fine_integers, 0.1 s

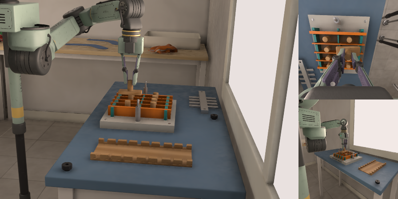R 549 96 146, 0 0 -100, -100 -3 0, 17. Base. Camera 728 -1208 468, -8 95 -29, 99 9 4
54867,9643,14595,-22525,21894,-94,1749,0,0,0

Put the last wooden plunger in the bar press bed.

54566,10142,12395,-22350,22117,-32,803,-16,5,0
